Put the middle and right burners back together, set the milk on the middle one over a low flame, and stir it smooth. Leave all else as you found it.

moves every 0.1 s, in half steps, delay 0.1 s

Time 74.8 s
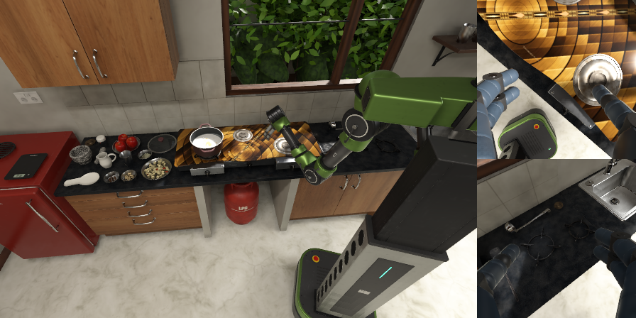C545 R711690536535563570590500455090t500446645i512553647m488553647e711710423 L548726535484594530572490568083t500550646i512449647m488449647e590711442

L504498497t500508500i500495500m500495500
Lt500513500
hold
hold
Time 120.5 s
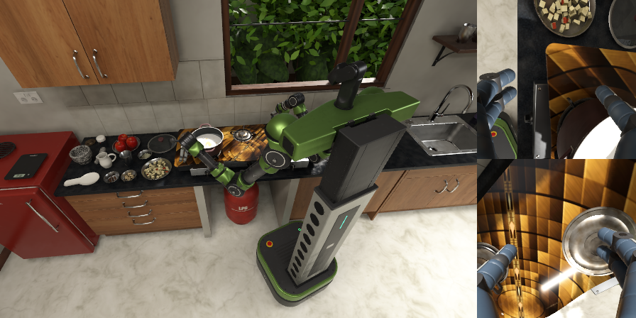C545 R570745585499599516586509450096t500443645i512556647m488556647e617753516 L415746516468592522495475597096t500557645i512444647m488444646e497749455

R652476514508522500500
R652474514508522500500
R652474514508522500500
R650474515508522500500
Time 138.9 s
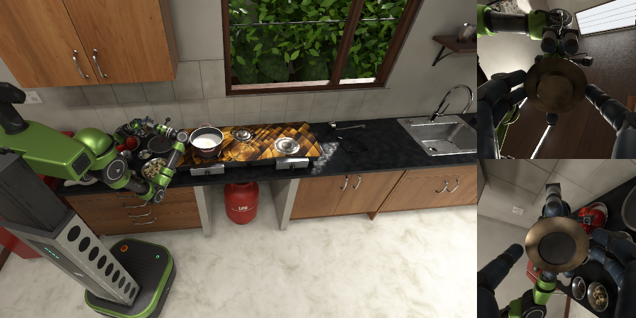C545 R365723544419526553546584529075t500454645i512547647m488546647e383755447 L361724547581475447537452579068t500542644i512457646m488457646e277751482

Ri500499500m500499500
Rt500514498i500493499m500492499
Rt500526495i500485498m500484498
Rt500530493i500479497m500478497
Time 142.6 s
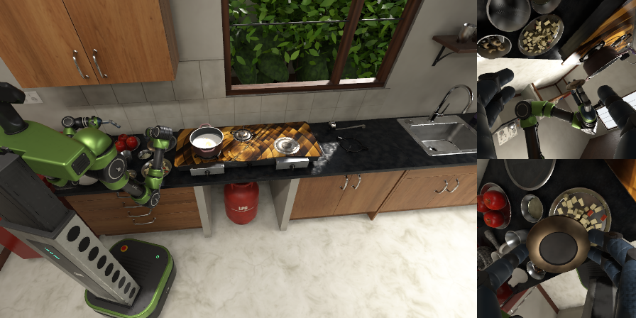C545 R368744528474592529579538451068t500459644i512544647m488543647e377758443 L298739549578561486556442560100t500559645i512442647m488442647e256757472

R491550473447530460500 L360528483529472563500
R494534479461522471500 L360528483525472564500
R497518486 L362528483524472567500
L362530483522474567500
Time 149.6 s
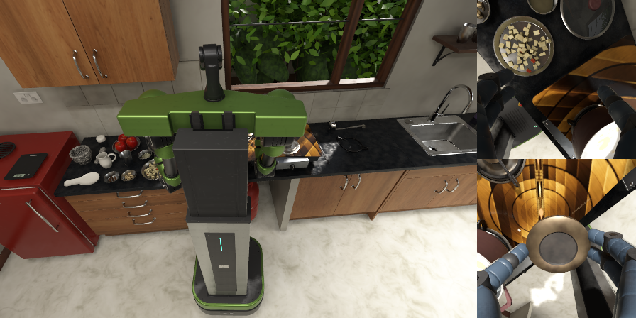C545 R514731543500600500586500449068t500459644i512544647m488543647e531734471 L384730536488595527552483584100t500559645i512442647m488442647e414738453

B513435513
Rt500529494m500475495 B513437512
B512440511
B511443511
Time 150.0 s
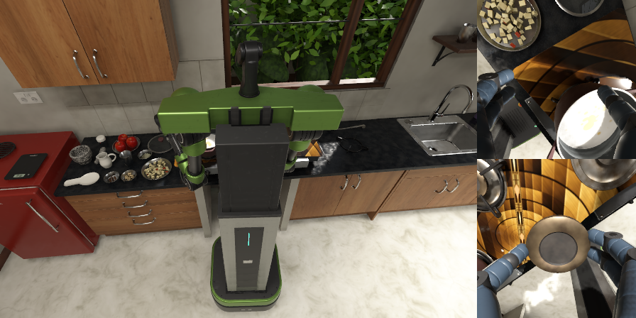C545 R537731550500600499588499453068t500459644i512544647m488543646e557734479 L408731538487595527549483586100t500559645i512442647m488442647e441738456

B511446510
B510449510
B509453509
B508456508
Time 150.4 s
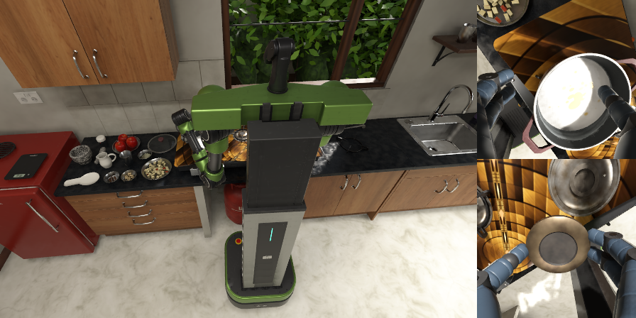C545 R556731556500600499590500456068t500459644i512544647m488543646e579734485 L427731540486595526546483587100t500559645i512442647m488442647e464738460

B508460507
B507464507
B506469506
B505473505
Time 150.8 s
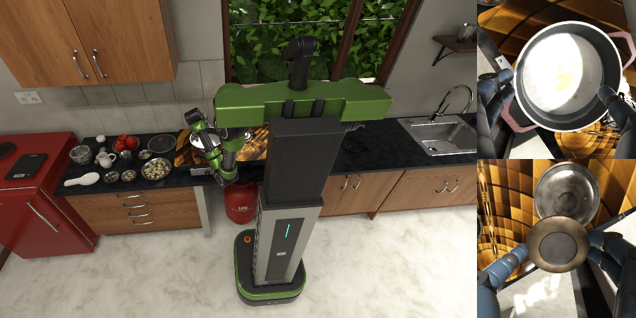C545 R570731561500600499591500458068t500459644i512544647m488543646e596734491 L442731542485595526544483588100t500559645i512442647m488442647e481738462

B505478504
B504482504
B503487503
B501491502
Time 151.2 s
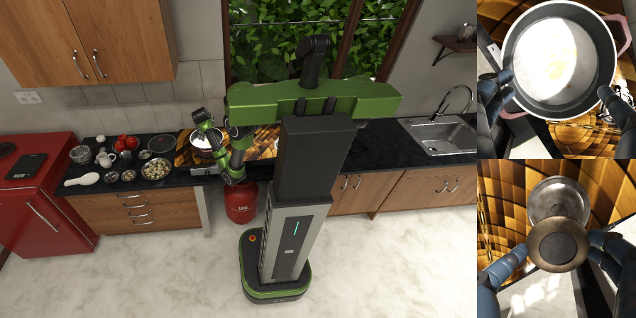C545 R577731564500600499591500459068t500459644i512544647m488543646e605734494 L449731543485595526543483589100t500559645i512442647m488442647e490738464

hold
hold
hold
hold
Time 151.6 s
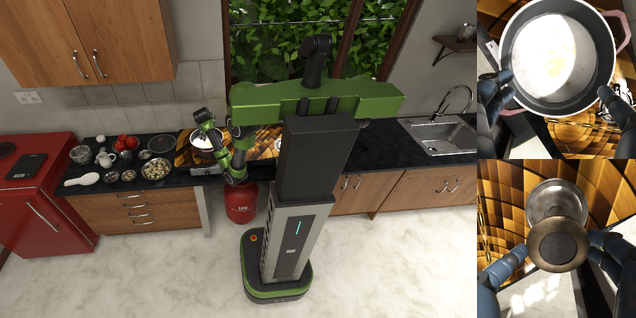C545 R578731564500600500591500459068t500459644i512544647m488543646e607734495 L450731543485595526543483589100t500559645i512442647m488442647e493738465

hold
hold
hold
hold
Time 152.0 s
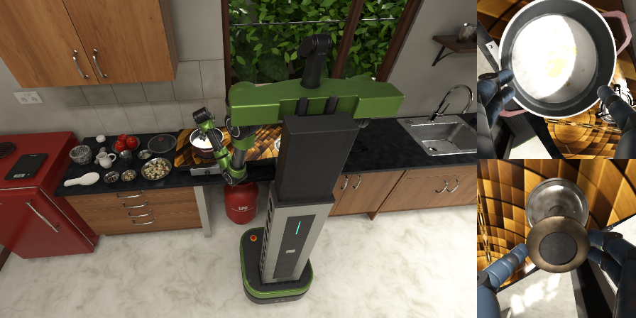C545 R578731564500600499591499459068t500459644i512544647m488543646e607734495 L450731543485596526543483589100t500559645i512442647m488442647e493738465

hold
R502542498
R504588499
R505624497
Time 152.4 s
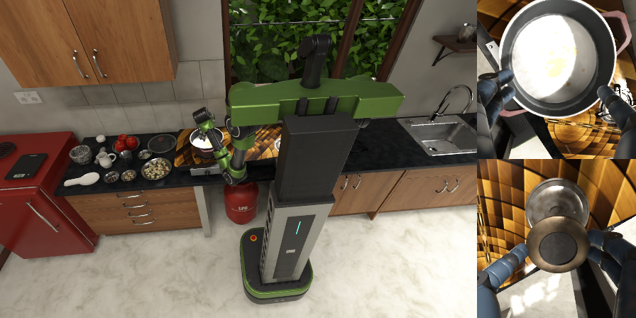C545 R578736564500600499591499459068t500459644i512544647m488543646e607735492 L450731543485596526543483589100t500559645i512442647m488442647e493738465

R507636496
R505640497
R504634497502502502500
R504598497
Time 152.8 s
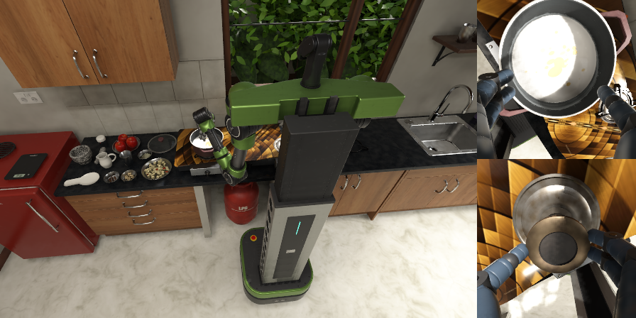C545 R579756564500600499591499459068t500459644i512544647m488543646e609738483 L450731543485595526543483589100t500559645i512442647m488442647e493738465

R504554497
R502520498502500500500
hold
hold
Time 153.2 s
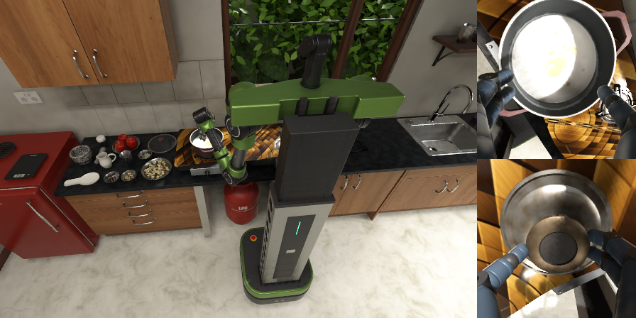C545 R579765564500600500591500458068t500459644i512544647m488543646e611739477 L450731543485595526543483589100t500559645i512442647m488442647e493738465

hold
R500520498
R498540498
R498546498
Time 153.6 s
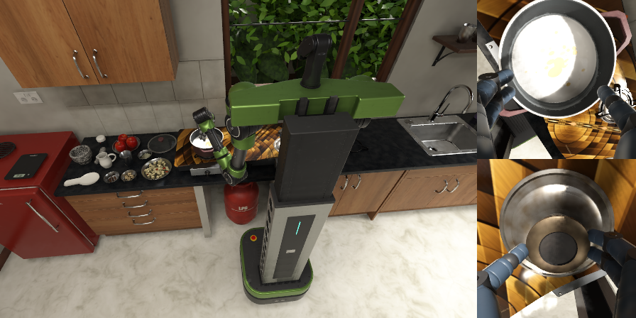C545 R579767564500600500591500458068t500459644i512544647m488543646e611739477 L450731543485595526543483589100t500559645i512442647m488442647e493738465

R500536498
R500522498
hold
R502502498
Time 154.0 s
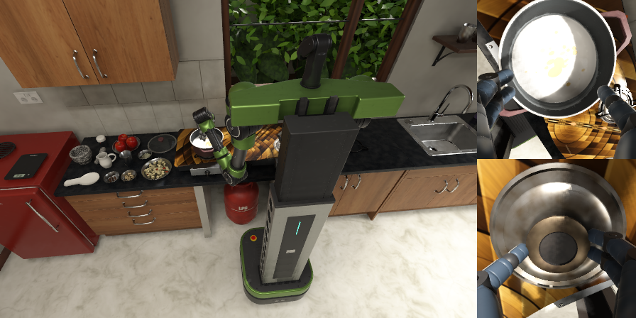C545 R579773564500600500591500458068t500459644i512544647m488543646e611739475 L450731543485595526543483589100t500559645i512442647m488442647e493738465

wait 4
R504500499
hold
hold
hold
Rt500515499i500488499m500487499
Rt500501500i500500501m500500501
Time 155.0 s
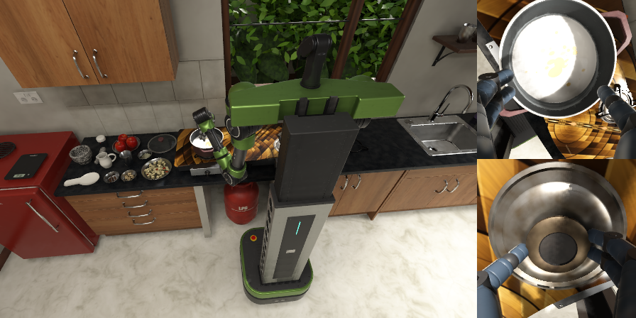C545 R579773564500600500591500458068t500458644i512543646m488543646e611739475 L450731543485595526543483589100t500559645i512442647m488442647e493738465

Rt500499500i500502500m500502500
Rt500498500i500503500m500503500
Rt500497500i500503500m500503500
Rt500493500i500505500m500505500
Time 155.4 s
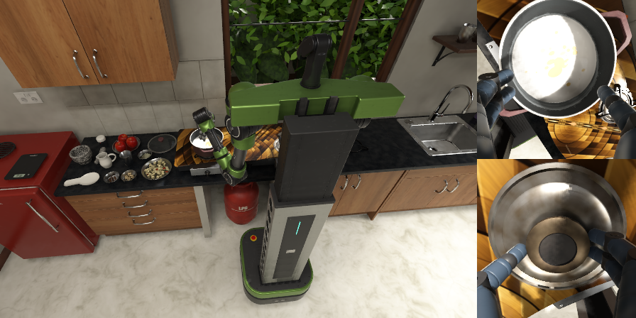C545 R579773564500600500591500458073t500456645i512546647m488545647e611739475 L450731543485596526543483589100t500559645i512442647m488442647e493738465

Ri500503500m500503500
Rt500496501
Rt500499501
hold
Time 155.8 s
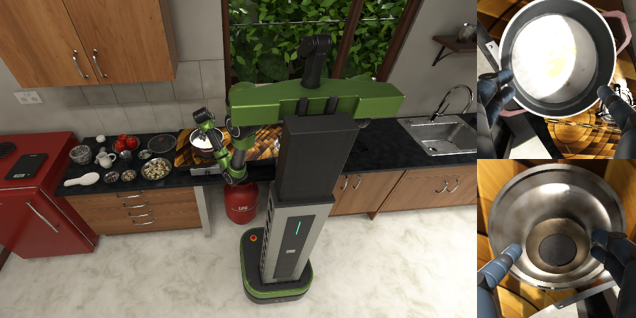C545 R579773564500600500591500458083t500449646i512549647m488549647e611739475 L450731543485595526543483589100t500559645i512442647m488442647e493738465

Rt500501500
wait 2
R506460499t500508500i500492500m500492500
R518424500502500500500t500512500i500488500m500488500
R554416505506502499500t500512500i500488500m500488500
R591436508507504496500t500512500i500488500m500488500
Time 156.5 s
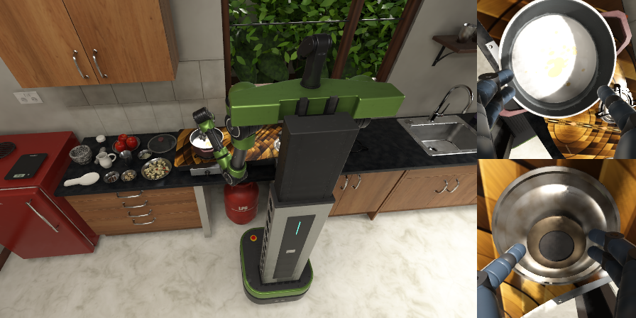C545 R580769564500600500591500458070t500456646i512543647m488543647e611739476 L450731543485596526543483589100t500559645i512442647m488442647e493738465

R624464510509506494500t500512500i500488500m500488500
R641484512511506494500t500512500i500488500m500488500
R648494513511506492500
R648498513511506492500t500508498i500494498m500494498
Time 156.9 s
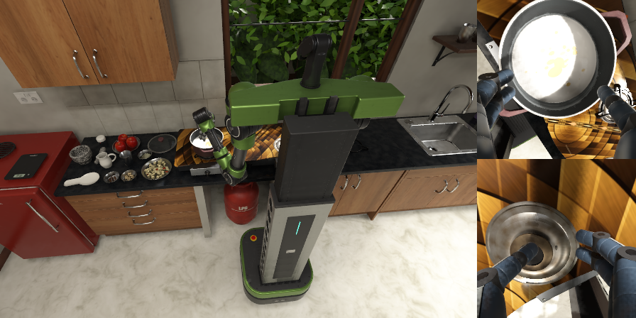C545 R596761566502600505590500456041t500471646i512529647m488529647e613739476 L450731543485596526543483589100t500559645i512442647m488442647e493738465

R648500513511506492500t500503500i500497500m500497500
R648502513511506492500t500506498i500494499m500495499
R648504513513506491500t500515495i500488497m500488497
R648508513513506491500t500501500i500499500m500499500
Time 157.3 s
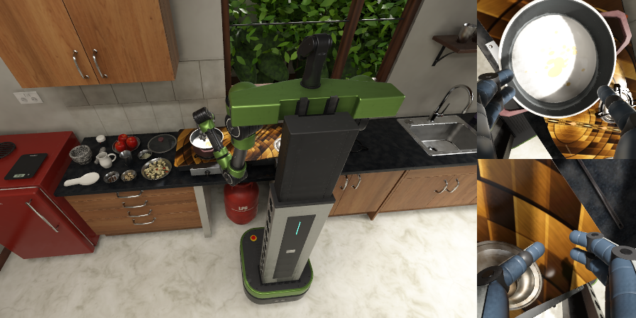C545 R620761569506599511588500453028t500478645i512523646m488523646e617739477 L450731543485595526543483589100t500559645i512442647m488442647e493738465

R649512513513506491500t500508498i500494498m500493498
R648516513511506492500t500492503i500504502m500504502
R646522513510506490500
R645528511510506490500
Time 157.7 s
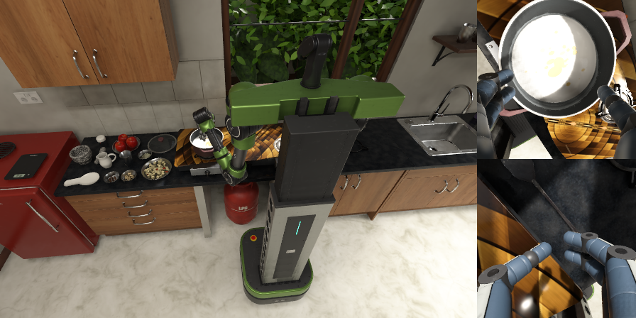C545 R644763572510598518587500450014t500485643i512517645m488516645e621738480 L450731543485595526543483589100t500559645i512442647m488442647e493738465

R643532512513506491500t500497501
R643534512513506491500i500501500
R643534512513506491500m500501500
R643534512513506491500
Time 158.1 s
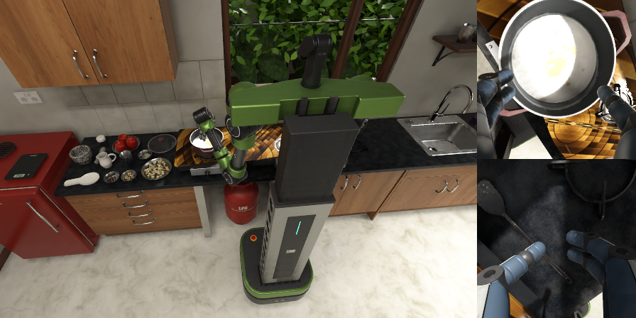C545 R670768575516596524585499447025t500478645i512520646m488520646e630736485 L450731543485595526543483589100t500559645i512442647m488442647e493738465

R643536512513506491500
R635534511511506492500
R597524507
R556512503
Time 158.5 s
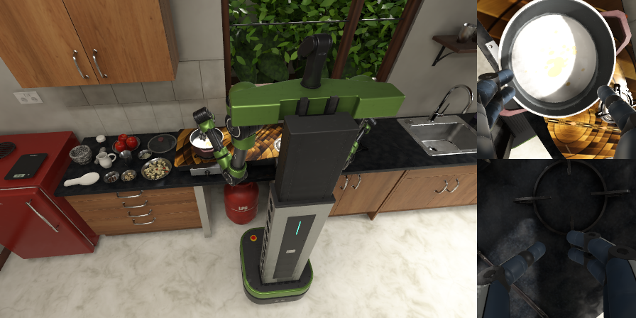C545 R691774578520594529583500445026t500478645i512521646m488521646e637733488 L450731543485595526543483589100t500559645i512442647m488442647e493738465

R520502500504502497500
hold
hold
hold
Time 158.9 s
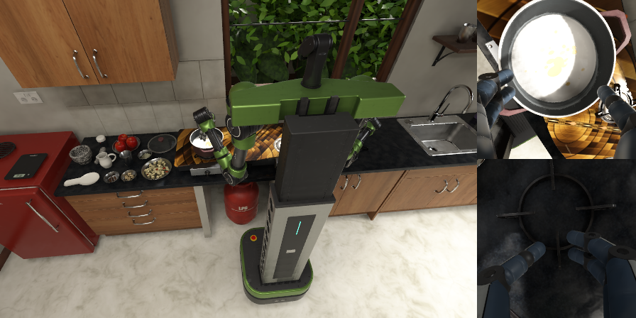C545 R698775578521593530583499444026t500478645i512521646m488521646e640732490 L450731543485595526543483589100t500559645i512442647m488442647e493738465

R497518496489500506500t500502500i500499500m500498500
R497536496478500515500t500509497i500493498m500493498
R497550495470500522500t500503499i500498499m500498499
R497552495468500523500t500510497i500492498m500492498
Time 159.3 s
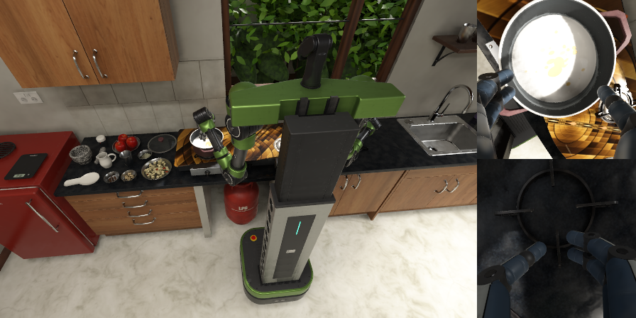C545 R697778578519595526583499444021t500481645i512519646m488519646e642731491 L450731543485595526543483589100t500559645i512442647m488442647e493738465

R496554493468500523500t500500501i500499500m500499500
R494552493470502522500t500506498i500495499m500495499
R494552493475502517500t500494503i500504502m500504502
R494550493482500514500t500494502
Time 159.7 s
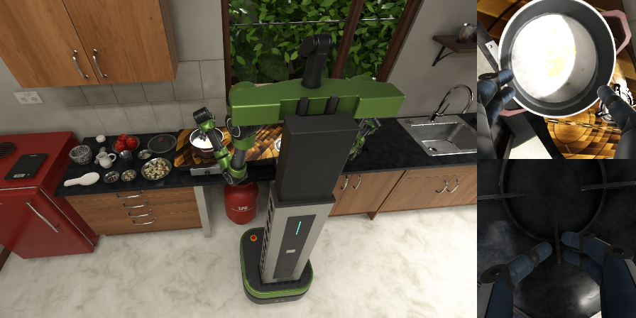C545 R697787577506599509583500444011t500486643i512514645m488514645e649725499 L450731543485595526543483589100t500559645i512442647m488442647e493738465

R497550495489500508500
R499544496
R500532498
R500516498
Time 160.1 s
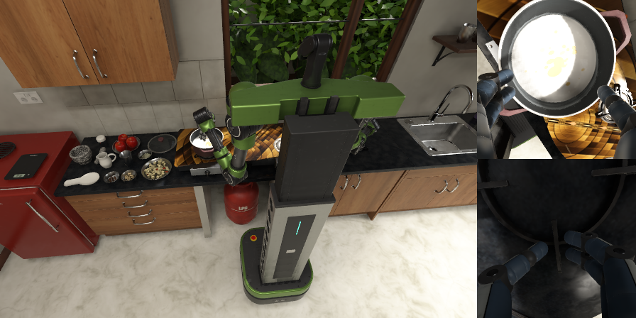C545 R696796576500600500582500443020t500481645i512518647m488518647e653720505 L450731543485595526543483589100t500559645i512442647m488442647e493738465

hold
Rm500501500
hold
hold
Rt500504500i500495500m500496500
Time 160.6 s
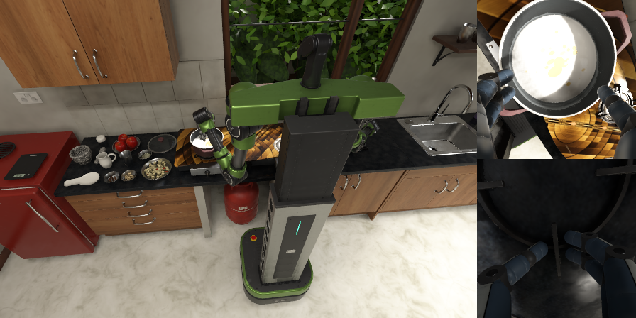C545 R696797576500600500582500443020t500481645i512518647m488518646e654719505 L450731543485595526543483589100t500559645i512442647m488442647e493738465

hold
Ri500494499
Rt500504500i500494499m500496500
Rt500504500i500495500m500501500
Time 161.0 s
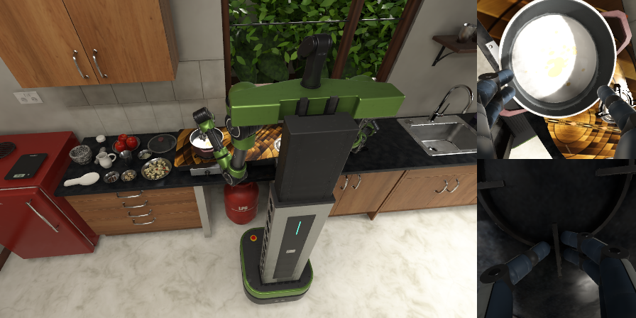C545 R696797576500600500582500443012t500484645i512512646m488515646e654719505 L450731543485595526543483589100t500559645i512442647m488442647e493738465

Ri500496500
Rt500504500i500496500m500501500
Ri500498500
Rt500504501i500500499
Rt500504501
hold
R499506496t500505500
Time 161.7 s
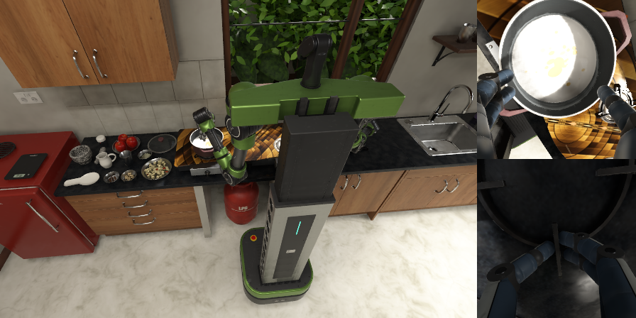C545 R696797576500600501582500443005t500491646i512511646m488515646e654719505 L450731543485595526543483589100t500559645i512442647m488442647e493738465

Rt500509496i500493497m500494498
Rt500517490i500485494m500486495
Rt500523484i500478489m500481491
Rt500520487i500478489
Rm500484493
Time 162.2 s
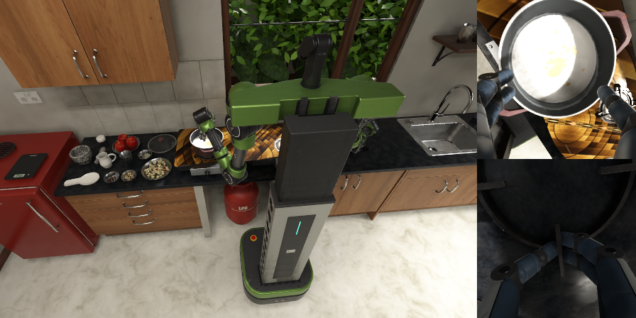C545 R696797576500600500582500443000t500496643i512509646m488511644e654720505 L450731543485595526543483589100t500559645i512442647m488442647e493738465

Rt500519489
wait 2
R489456496
R476412493
R453376489
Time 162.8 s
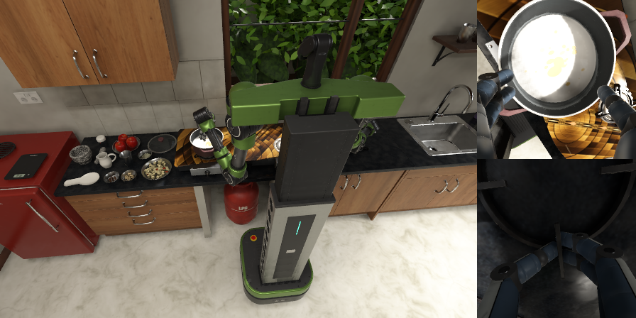C545 R695795576500600500582500443000t500496642i512508646m488510644e653720504 L451731543485595526543483589100t500559645i512442647m488442647e493738465

R434362485t500518490i500479489
R416364480
R406372478
R393392475
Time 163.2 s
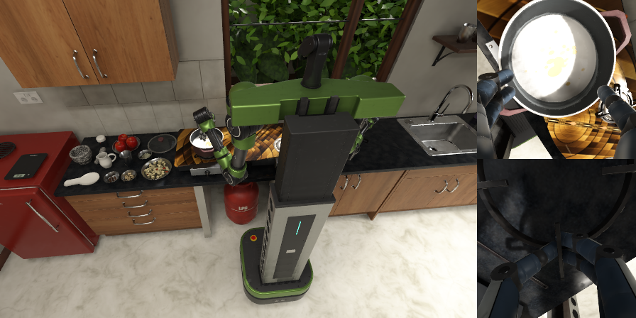C545 R685774574500600500582500443000t500496642i512508646m488510644e645727499 L450730543485595526543483589100t500559645i512442647m488442647e493738465

R380414473
R367440470
R355460468
R347476468
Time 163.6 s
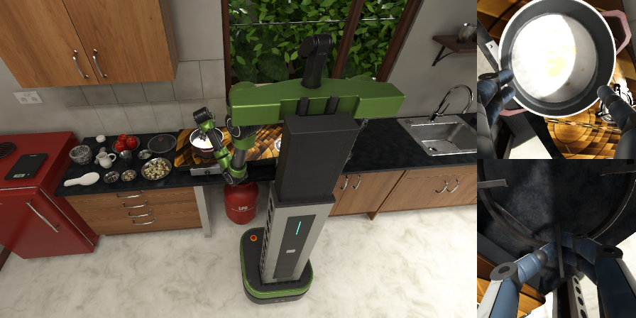C545 R666761570500600500582500443000t500496642i512508646m488510644e636732493 L450731543485595526543483589100t500559645i512442647m488442647e493738465

R342486467
R342492467i500479488
R342494467
R344496464
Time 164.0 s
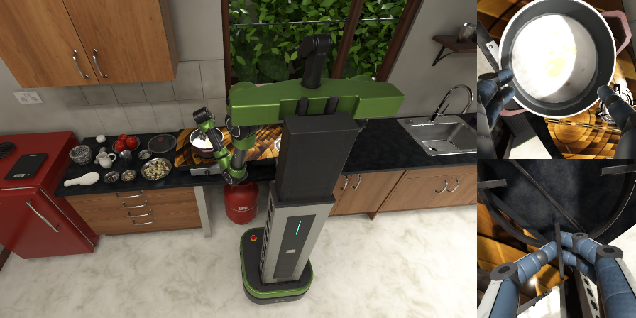C545 R641759564501600500582499443000t500496642i512508646m488510644e624737484 L450731543485595526543483589100t500559645i512442647m488442647e493738465

R344496464
R344498464t500517491i500478488
R344498466
R344498466
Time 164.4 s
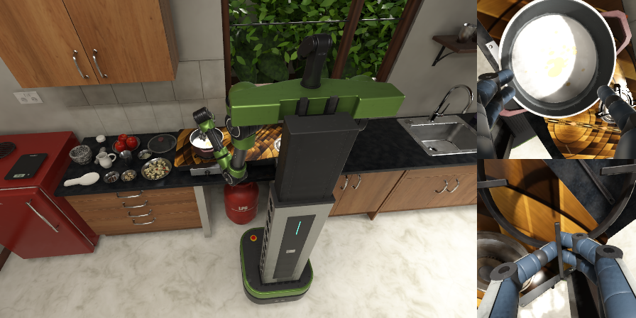C545 R616759559501600500582499443000t500496643i512508646m488510644e616739473 L450731543485595526543483589100t500559645i512442647m488442647e493738465

R344498466
R344498464
R344498464
R344500464
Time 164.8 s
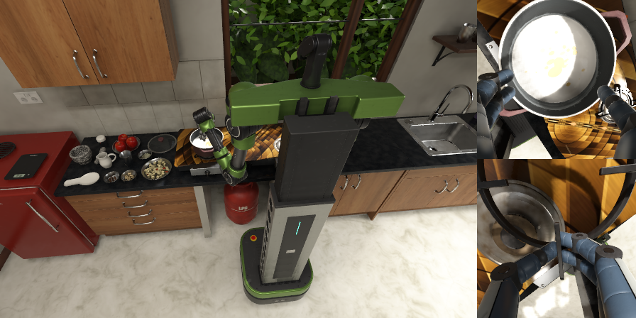C545 R588759553501600500582499443000t500496643i512508646m488510644e613740466 L450731543485596526543483589100t500559645i512442647m488442647e493738465

R352502467i500478487
R393504475
R440500486
hold
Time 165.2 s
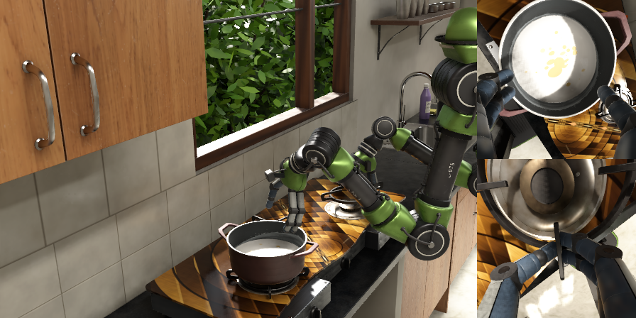C518 R598672664501600500597499526000t500495643i512507646m488510644e689652642 L525642569471596505461483590100t500559645i512442647m488442647e612650551

hold
hold
Ri500478487m500487495
R502514501502500501500
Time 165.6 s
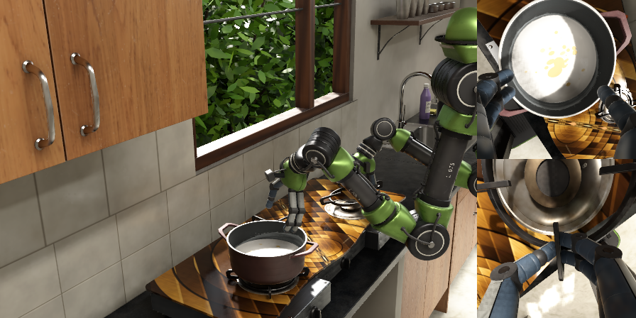C518 R598672662500600500597500526000t500495643i512507646m488508643e689652642 L525642569471595505461483590100t500559645i512442647m488442647e612650551

R502542501504500501500
R502560501
R503560500504500501500
R503546500
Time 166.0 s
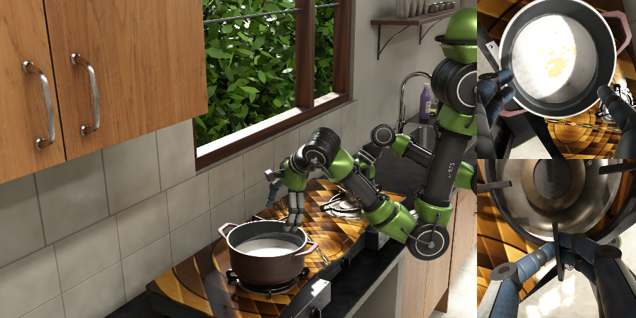C518 R597679663500600501597500526000t500495643i512506645m488508643e692652641 L525642569471596505461483590100t500559645i512442647m488442647e612650551

R503534500
R503522500
hold
hold
